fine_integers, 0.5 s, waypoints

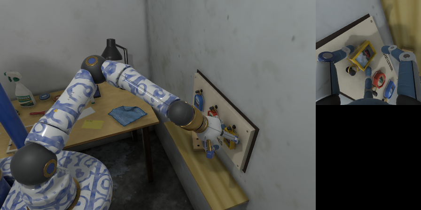R 635 156 212, 67 22 -71, -61 71 -35, 73, tips 0 -46 147, 37 22 146, -38 22 146. Base. Camera 395 -403 820, 1 79 -62, 100 -5 -4
63514,15587,21216,-9740,21521,-987,7268,0,-4600,14667,3749,2201,14636,-3766,2187,14637,0,0,0

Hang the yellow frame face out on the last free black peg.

56998,13516,21942,-9789,21502,-967,7224,0,-4423,14633,3741,2224,14627,-3785,2198,14616,17,1,-2
